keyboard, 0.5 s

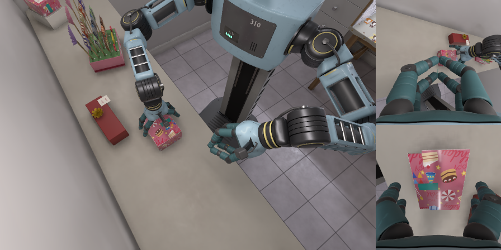R -128 732 368, 0 100 0, -83 0 -55, 112, tips 19 -76 125, 19 75 126, -19 75 126, -19 -75 126. L 68 517 188, -70 71 11, -38 -50 77, 0, tips 19 8 130, 19 -6 130, -19 -8 130, -19 6 130. Base. Camera 1680, -2 90 43, 100 2 0

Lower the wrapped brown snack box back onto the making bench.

R> f41 s1
